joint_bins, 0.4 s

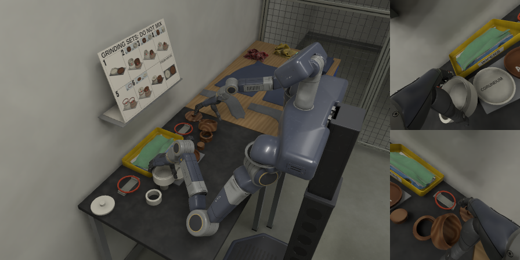R joints 67 79 -99 88 74 -44 23, 552 -309 100, -3 13 -99, 100 8 -2, 96, tips 14 -27 115, 21 120 116, 4 120 117, -13 119 114, -27 113 96. L joints 42 44 -71 101 21 -83 39, 530 150 96, 0 0 -100, -100 0 0, 96, tips 15 11 123, 21 -103 124, 4 -103 126, -12 -99 122, -28 -100 104. Torso joints 604. Base. Camera -92 982 1170, 38 -68 -63, -87 -49 1

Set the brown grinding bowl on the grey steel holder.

132 120 137 111 166 126 80 255 129 128 128 128 127 128 128 128 128 128 128 128 127 130 126 107 130 129 123 121 124 143 225 128 128 128 128 128 128 128 128 128 128 128 128 128 128 128 128 128 128 128
